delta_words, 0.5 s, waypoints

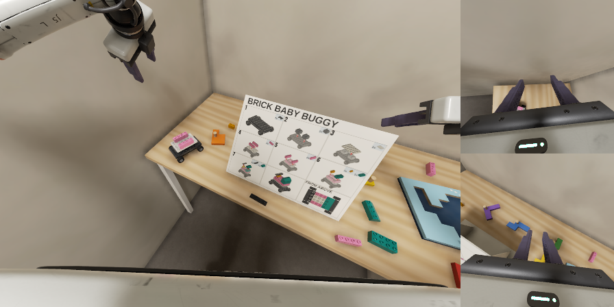R 479 292 354, 4 74 67, 100 -1 -5, 28. L -270 206 518, -31 75 59, 39 -46 80, 71. Base. Head 2 51. Camera 536, 0 78 63, 100 0 0

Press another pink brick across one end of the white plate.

R right 182 down 80 near 19 tipaway 1 cw 18 L right 0 open 1 B500500500
